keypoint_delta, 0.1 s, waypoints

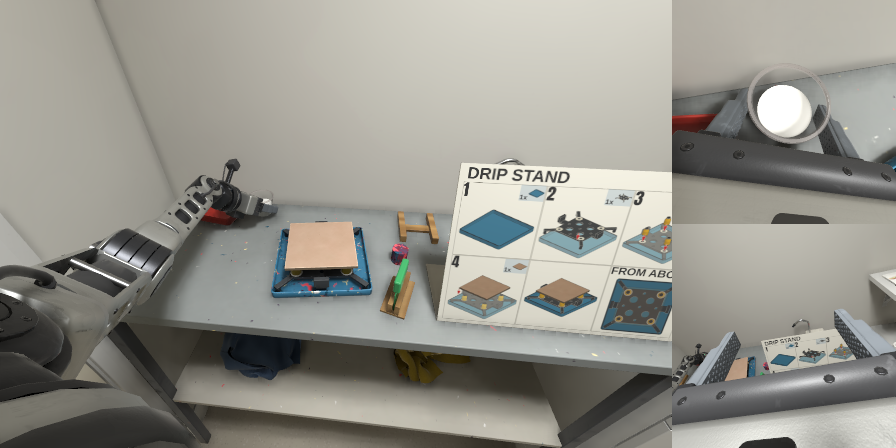R 344 -85 115, 6 19 98, 100 0 -6, 110. L -212 476 699, 41 62 67, 86 -1 -51, 74. Base. Head 33 38. Camera 500, 0 61 79, 100 0 0

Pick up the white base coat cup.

R500500500 L500500500496500502504500497 B500500500 E499499
